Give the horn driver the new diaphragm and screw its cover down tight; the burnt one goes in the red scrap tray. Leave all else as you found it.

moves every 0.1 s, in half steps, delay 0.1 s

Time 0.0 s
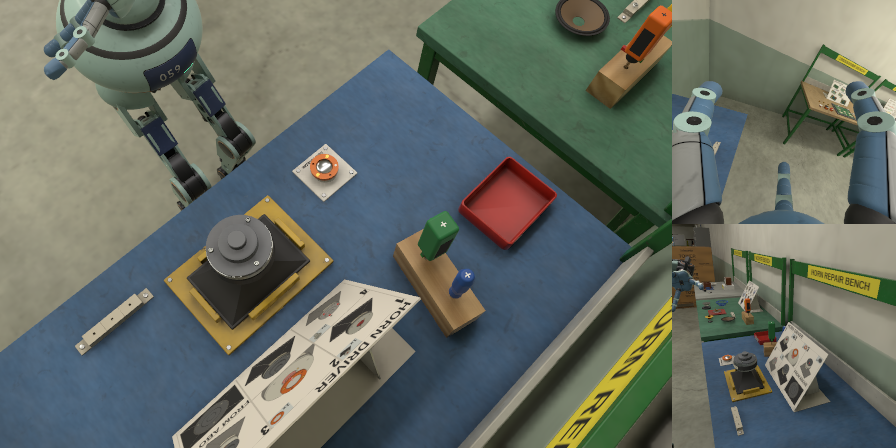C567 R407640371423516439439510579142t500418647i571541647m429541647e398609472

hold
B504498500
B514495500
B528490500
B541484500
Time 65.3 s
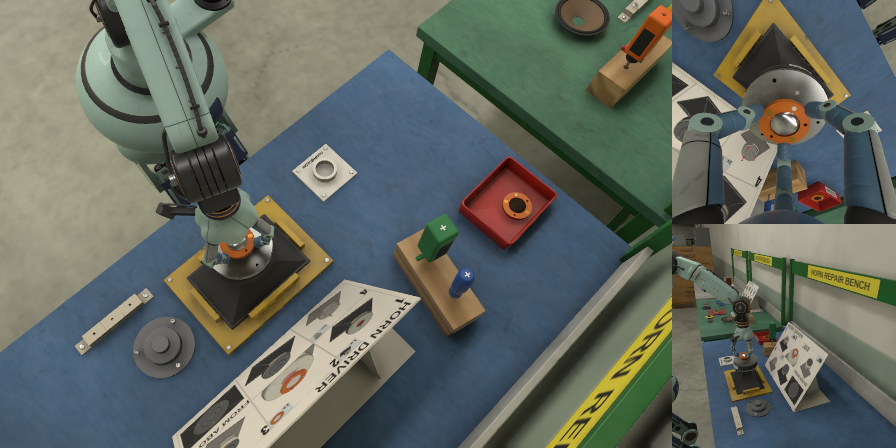C567 R460727337500600500550500586054t500466646i531517646m470518646e429618404

R502510501
R502512501
R500510500
R500510500i492497498m506496498
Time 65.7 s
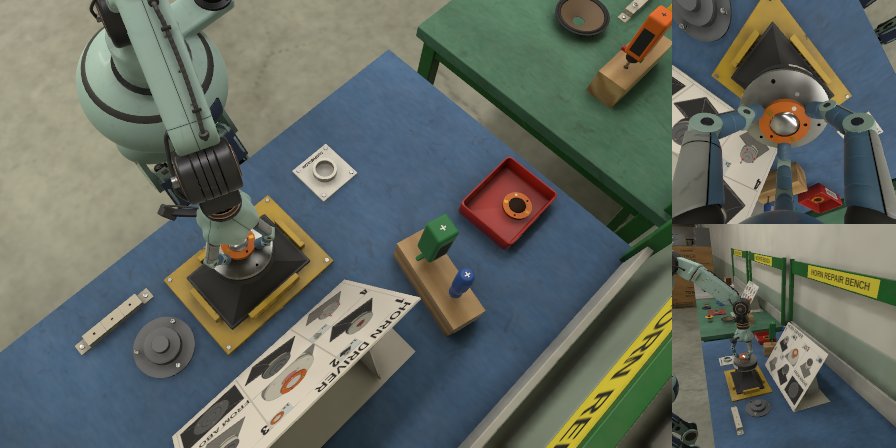C567 R460729337500600500550500586054t500466646i531517646m470518646e429619404

R500510500
hold
hold
R500502500t500503500i494498499m505498499
Rt500501500i498499500m502499500
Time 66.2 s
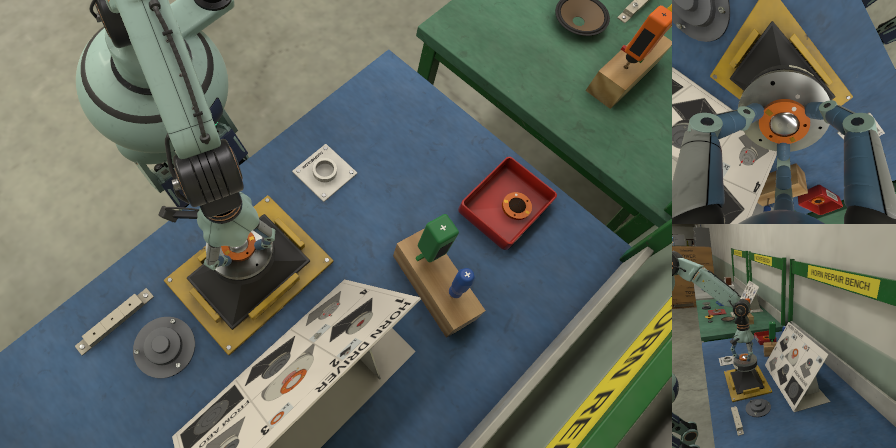C567 R460730337500600500550500586054t500466646i531517646m469517646e430619403

Rt500499500i501501500m499501500
Rt500497500i503502500m497502500
Rt500495500i505503500m495503500
Rt500493500i506504500m494504500
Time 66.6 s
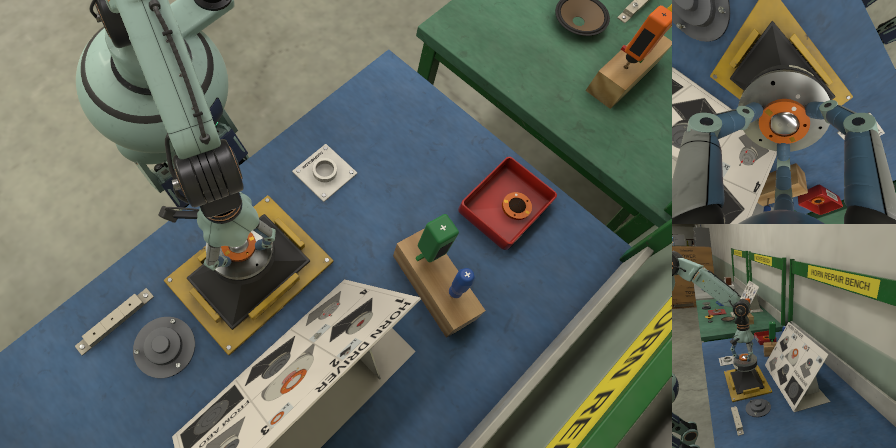C567 R460730337500600500550500586058t500463646i532518646m468518646e430619403

Rt500495500i507505500m494504500
Ri506504501m495504500
Ri505504501
Rm497502501
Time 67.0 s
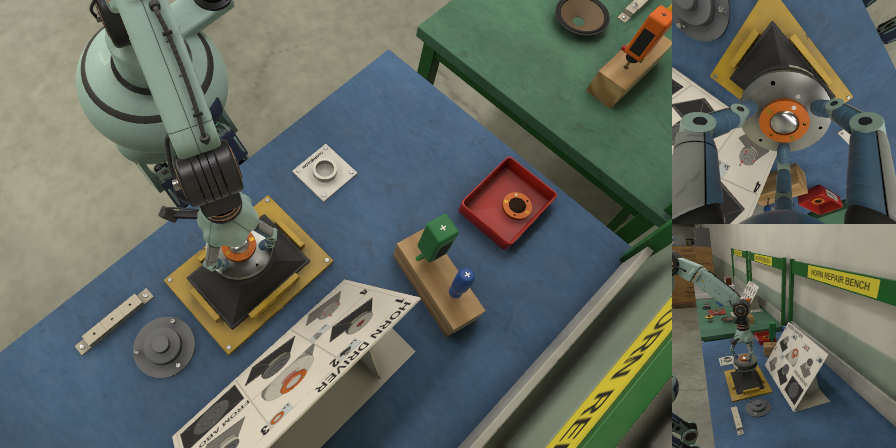C567 R460730337500600500550500586070t500458646i537521646m462522646e430619403

Rm500500501
Rt500499500i503502501m502499500
hold
R500498500t500493500i508505501m496502500
R500478500t500492500i510506500
R494456495500498500500i508504500m495503500
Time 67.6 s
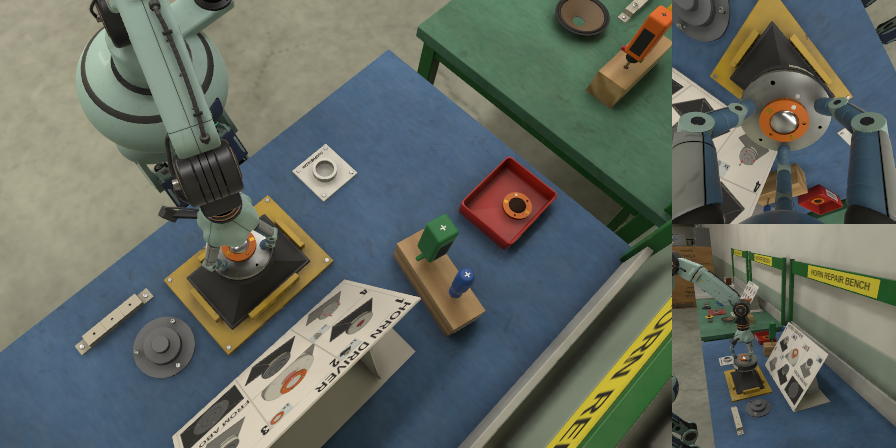C567 R460728337500600500550500586081t500452646i544526647m459524647e429618404

R470456470500494500500i501500499
R446474446500492500500i497498500
R433488429500490500500
R430498427499490502500
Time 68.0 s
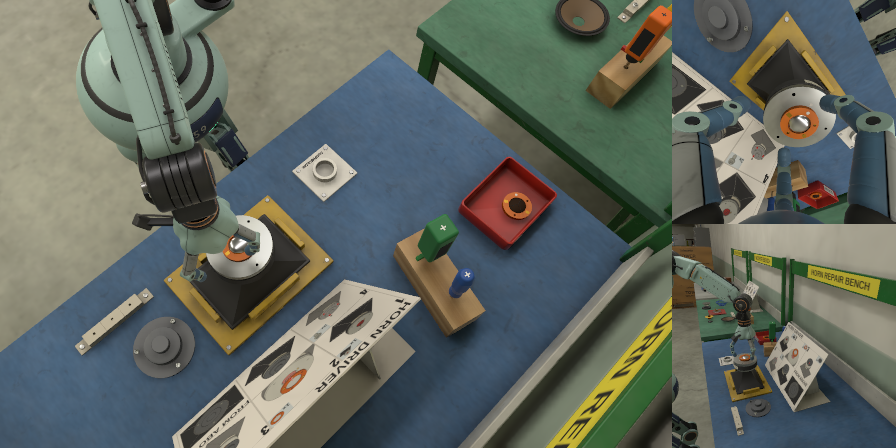C567 R450721327500600501545499589085t500449646i545526647m457525646e426619401

R429500428499490502500
R427502427499490502500
R430514429499490502500
R437528437499490502500
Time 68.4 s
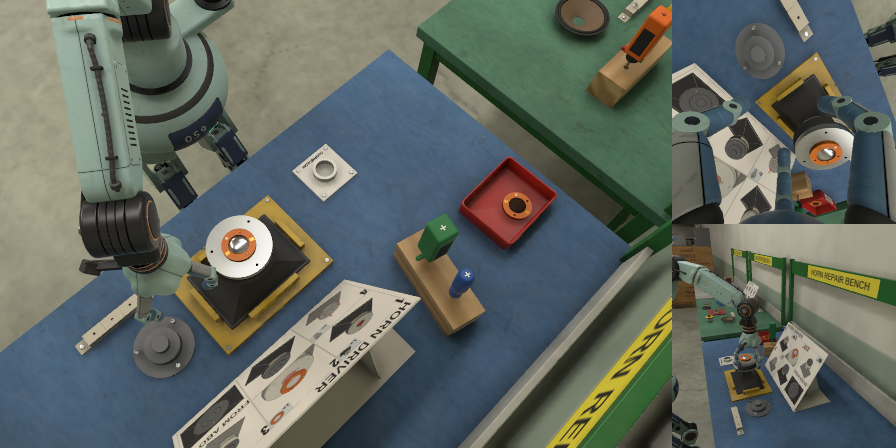C567 R434723311500600501538499592085t500449646i544525647m457525646e423625389

R450550449497490500500
R463570463498490499500
R476580475500490500500
R485582484499492502500
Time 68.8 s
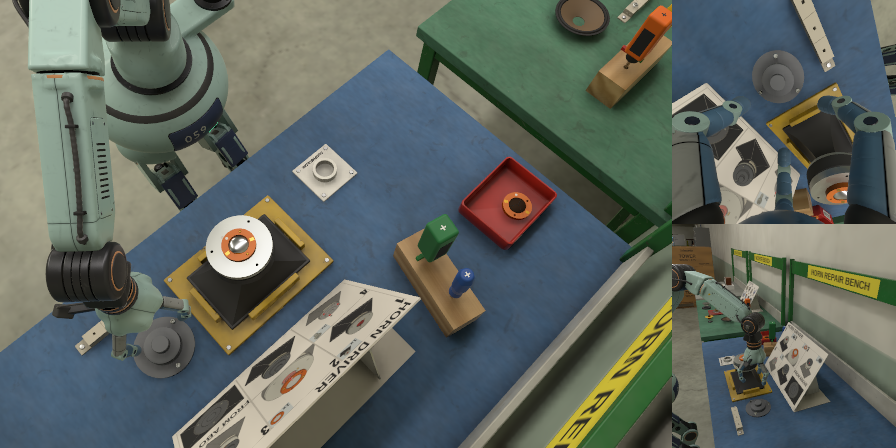C567 R426736302500600501531499595085t500449646i544525647m457525646e420633378

R488584486497494500500
R488580486497494500500
R491566491
R495548496500498500500
